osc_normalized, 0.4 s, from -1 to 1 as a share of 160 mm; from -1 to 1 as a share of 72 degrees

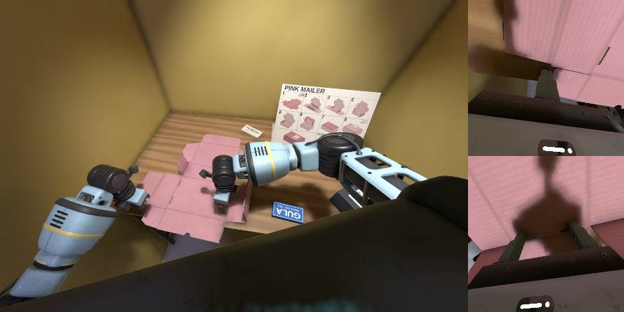R 412 -51 15, 1 1 -100, 89 -47 0, 85. L 460 268 19, 0 0 -100, -44 -90 0, 0. Base. Camera 145 -19 606, 63 -16 -76, -24 -97 0

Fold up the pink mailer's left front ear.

[0.000, 0.000, 0.000, 0.000, 0.000, 0.000, -0.54, -0.021, -0.040, -0.022, 0.007, 0.006, 0.002, 1.00, 0.000, 0.000, 0.000]
